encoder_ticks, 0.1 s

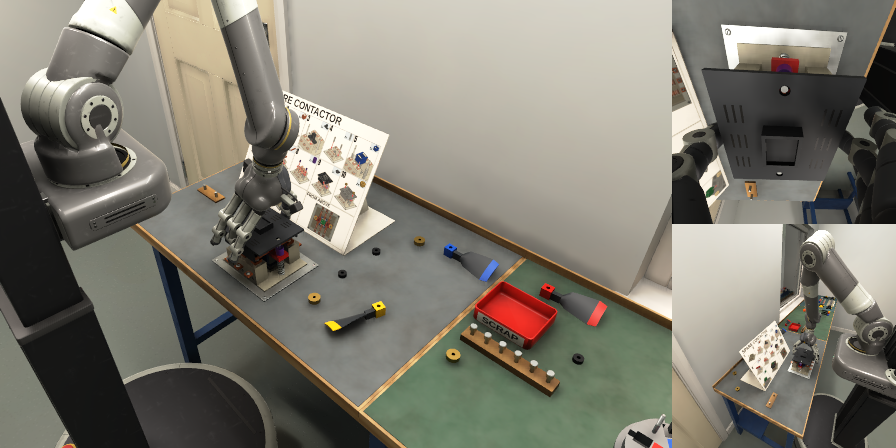R joints -18 44 -43 142 65 50 69, 341 -62 110, -3 25 -97, -100 -6 2, 119, tips 0 -75 176, 30 95 176, 0 68 178, -30 96 176. Torso joints 825. Base. Camera -154 -890 831, 52 60 -60, 75 -66 -1
1842,2543,1554,3663,2783,2614,2834,119,0,-75,176,30,95,176,0,68,178,-30,96,176,825,0,0,2048

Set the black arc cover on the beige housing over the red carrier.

1847,2550,1560,3662,2793,2613,2826,104,0,-53,178,30,95,176,0,34,177,-30,96,176,825,0,0,2048
